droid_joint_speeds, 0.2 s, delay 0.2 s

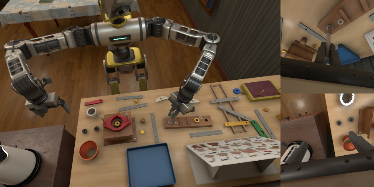R joints 113 62 -103 93 -79 97 -149, 451 -346 223, 0 0 -100, 0 100 0, 110. L joints 86 56 -91 96 -82 64 154, 506 208 112, 19 -38 -91, 90 45 0, 12. Torso joints 382. Base. Camera 838 21 827, -57 5 -82, 15 99 -4

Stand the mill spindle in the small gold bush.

[0.00, 0.00, 0.00, 0.00, 0.00, 0.00, 0.00, 0.00, 0.14, 0.02, 0.08, 0.02, 0.08, 0.19, 0.04, 1.00, 0.000, 0.000, 0.000, 0.00]
